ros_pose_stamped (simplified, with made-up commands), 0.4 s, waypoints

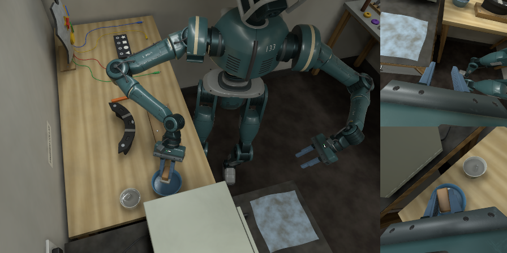R 502 -297 115, 60 -10 -79, -19 -98 -2, 24. L 411 241 126, 18 -69 -70, -97 -24 -1, 40. Base. Camera 992 -249 1139, -58 3 -82, -3 100 6
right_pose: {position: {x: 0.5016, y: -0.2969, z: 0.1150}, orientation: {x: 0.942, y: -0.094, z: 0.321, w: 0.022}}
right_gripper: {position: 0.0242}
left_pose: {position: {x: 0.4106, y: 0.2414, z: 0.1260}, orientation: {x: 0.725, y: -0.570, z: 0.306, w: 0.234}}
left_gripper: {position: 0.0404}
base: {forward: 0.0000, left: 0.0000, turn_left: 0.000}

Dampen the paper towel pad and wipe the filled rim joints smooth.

right_pose: {position: {x: 0.5020, y: -0.2975, z: 0.1549}, orientation: {x: 0.942, y: -0.093, z: 0.320, w: 0.026}}
right_gripper: {position: 0.0003}
left_pose: {position: {x: 0.4106, y: 0.2414, z: 0.1260}, orientation: {x: 0.725, y: -0.571, z: 0.307, w: 0.233}}
base: {forward: -0.0001, left: 0.0000, turn_left: 0.000}
